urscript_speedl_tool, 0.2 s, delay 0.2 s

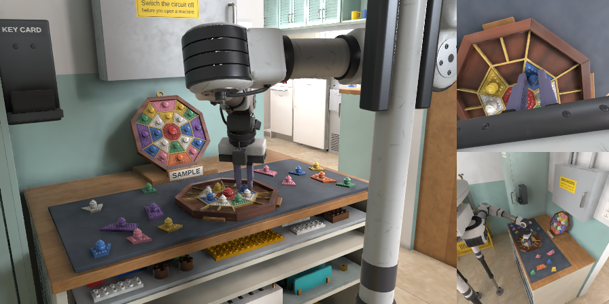R 33 323 949, 4 98 20, 97 1 -23, 18. Base. Camera 365, -1 24 97, 100 3 0

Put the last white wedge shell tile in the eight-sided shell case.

speedl(in_tool([0.009, 0.000, -0.044, 0.00, 0.00, 0.00]), a=5)
rq_move(185)
set_base([0.000, 0.000, 0.00])
